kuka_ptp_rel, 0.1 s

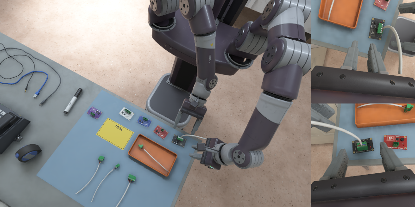R joints -56 6 89 50 -92 36 -50, 427 127 58, 76 8 -65, 11 -99 1, 69. L joints 14 20 59 53 31 55 63, 500 200 83, 5 -42 -91, -99 -10 0, 24. Torso joints 674. Camera 676 59 768, -38 -12 -92, -47 88 8

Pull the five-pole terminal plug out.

R: PTP_REL {A1 -0.03, A2 1.88, A3 0.53, A4 -2.29, A5 -1.77, A6 1.07, A7 1.36}
L: PTP_REL {A1 0.02, A2 0.07, A3 -0.03, A4 -0.05, A5 0.00, A6 0.03, A7 -0.01}
